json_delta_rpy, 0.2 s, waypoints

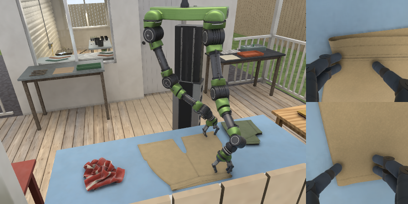R 129 275 818, 0 0 -100, 56 -83 0, 57, tips 0 -37 145, 12 37 146, -12 37 146. L 495 428 820, 0 0 -100, 46 -89 0, 57, tips 0 38 145, 12 -37 146, -12 -37 146. Base. Camera 1614 518 1857, -80 -40 -45, -43 90 -4

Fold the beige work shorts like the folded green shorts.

{"right": {"position": {"x": 0.1, "y": -0.4, "z": -4.6}, "thumb": {"thumb_x": 0.0, "thumb_y": -0.1, "thumb_z": 0.0}, "index": {"index_x": 0.0, "index_y": -0.4, "index_z": 0.0}, "middle": {"middle_x": 0.0, "middle_y": -0.3, "middle_z": 0.0}}, "left": {"position": {"x": -0.1, "y": 0.6, "z": -4.1}, "grip": 0.45, "thumb": {"thumb_x": 0.0, "thumb_y": 0.4, "thumb_z": 0.0}, "index": {"index_x": 0.0, "index_y": 0.4, "index_z": 0.0}, "middle": {"middle_x": 0.0, "middle_y": 0.4, "middle_z": 0.0}}, "base": {"forward": 0.0, "left": -0.1, "turn_left": 0.0}}
